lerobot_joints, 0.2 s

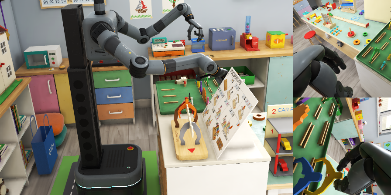R joints 42 47 -38 75 73 -40 -62, 752 -268 107, 55 -17 -82, 35 93 5, 8, tips 17 29 123, 25 63 125, 6 44 75, -13 40 66. L joints 39 37 0 91 60 -97 7, 633 275 255, -22 -24 -95, -92 36 12, 42, tips 17 -17 124, 26 -76 125, 6 -76 124, -13 -40 66. Torso joints 636. Base. Camera 344 -1961 814, -2 92 -40, 100 0 -6
{"right_j1.pos": 41.7, "right_j2.pos": 47.3, "right_j3.pos": -37.8, "right_j4.pos": 75.2, "right_j5.pos": 72.7, "right_j6.pos": -39.5, "right_j7.pos": -62.4, "right_grip.pos": 9, "right_thumb_x.pos": 16.8, "right_thumb_y.pos": 28.7, "right_thumb_z.pos": 123.4, "right_index_x.pos": 24.9, "right_index_y.pos": 62.9, "right_index_z.pos": 124.7, "right_middle_x.pos": 5.6, "right_middle_y.pos": 43.8, "right_middle_z.pos": 74.9, "right_ring_x.pos": -13.1, "right_ring_y.pos": 40.3, "right_ring_z.pos": 66.5, "left_j1.pos": 38.9, "left_j2.pos": 36.8, "left_j3.pos": -0.1, "left_j4.pos": 90.9, "left_j5.pos": 59.7, "left_j6.pos": -97.2, "left_j7.pos": 6.9, "left_grip.pos": 44, "left_thumb_x.pos": 17.0, "left_thumb_y.pos": -17.4, "left_thumb_z.pos": 123.7, "left_index_x.pos": 26.2, "left_index_y.pos": -76.2, "left_index_z.pos": 125.0, "left_middle_x.pos": 5.6, "left_middle_y.pos": -76.3, "left_middle_z.pos": 124.5, "left_ring_x.pos": -13.1, "left_ring_y.pos": -40.4, "left_ring_z.pos": 66.2, "t1.pos": 635.6, "forward.pos": 0.0, "left.pos": 0.0, "turn_left.pos": 0.0}

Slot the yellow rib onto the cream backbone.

{"right_j1.pos": 41.7, "right_j2.pos": 47.4, "right_j3.pos": -37.8, "right_j4.pos": 75.3, "right_j5.pos": 72.6, "right_j6.pos": -39.6, "right_j7.pos": -62.3, "right_grip.pos": 3, "right_thumb_x.pos": 16.8, "right_thumb_y.pos": 31.7, "right_thumb_z.pos": 123.4, "right_index_x.pos": 24.9, "right_index_y.pos": 58.9, "right_index_z.pos": 124.7, "right_middle_x.pos": 5.6, "right_middle_y.pos": 43.9, "right_middle_z.pos": 74.1, "right_ring_x.pos": -13.3, "right_ring_y.pos": 40.0, "right_ring_z.pos": 66.0, "left_j1.pos": 38.9, "left_j2.pos": 36.8, "left_j3.pos": -0.1, "left_j4.pos": 90.9, "left_j5.pos": 59.7, "left_j6.pos": -97.2, "left_j7.pos": 6.9, "left_grip.pos": 44, "left_thumb_x.pos": 16.9, "left_thumb_y.pos": -17.0, "left_thumb_z.pos": 123.7, "left_index_x.pos": 26.7, "left_index_y.pos": -76.2, "left_index_z.pos": 125.0, "left_middle_x.pos": 5.6, "left_middle_y.pos": -76.8, "left_middle_z.pos": 124.4, "left_ring_x.pos": -13.2, "left_ring_y.pos": -40.4, "left_ring_z.pos": 66.3, "t1.pos": 635.6, "forward.pos": 0.0, "left.pos": 0.0, "turn_left.pos": 0.0}
